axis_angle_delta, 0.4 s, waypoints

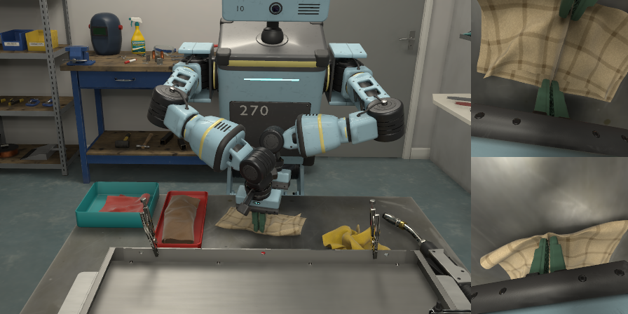R 489 -32 16, -25 5 -97, -21 -98 1, 5. L 382 -6 15, 12 -3 -99, -22 -97 1, 3. Base. Camera 1624 -62 659, -93 -3 -36, -4 100 1

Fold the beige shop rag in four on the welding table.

right position: 0.1 0.0 2.2; gripper: 0.0
left position: 0.1 0.0 2.3; rotation: 0.98 0.17 0.12 0.2; gripper: 0.5
base: 0.0 0.0 0.0
